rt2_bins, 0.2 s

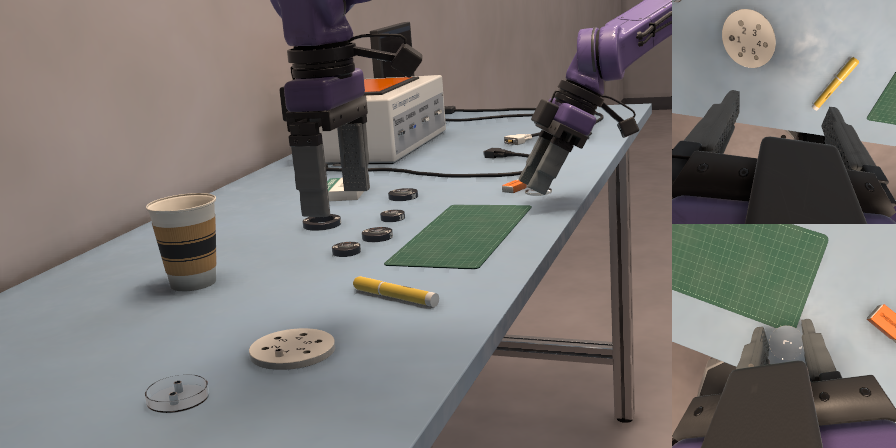R 449 -173 42, 45 26 -85, 49 -87 0, 39. L 537 332 156, 0 0 -100, 0 -100 0, 94. Camera 121 1191 380, 42 -87 -26, -91 -41 -10

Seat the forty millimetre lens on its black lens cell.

0 162 141 134 128 128 126 177 128 128 128 128 128 128 0
